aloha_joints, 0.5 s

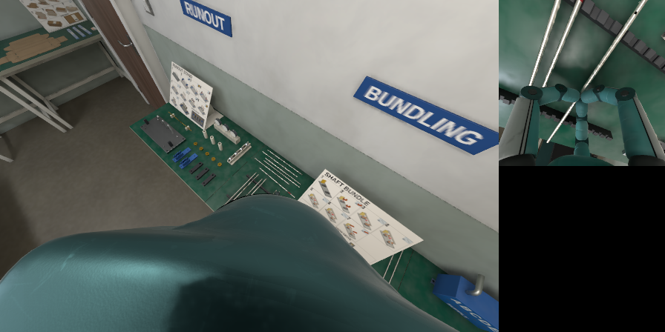R joints 32 -10 85 40 -82 76, 297 -52 797, 0 0 -100, -45 -89 0, 3, tips 0 -13 136, 7 4 137, -7 4 137. Torso joints 838. Base. Camera 93 17 1714, 46 13 -88, 27 -96 0
[0.558, -0.175, 1.482, 0.705, -1.429, 1.332, 0.02, 0.000, -0.013, 0.136, 0.007, 0.004, 0.137, -0.007, 0.004, 0.137, 0.838, 0.000, 0.000, 0.000]

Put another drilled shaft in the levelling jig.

[0.604, -0.189, 1.709, 0.625, -1.689, 1.327, 0.00, 0.000, -0.008, 0.134, 0.003, 0.002, 0.134, -0.003, 0.002, 0.133, 0.838, 0.000, 0.000, 0.000]
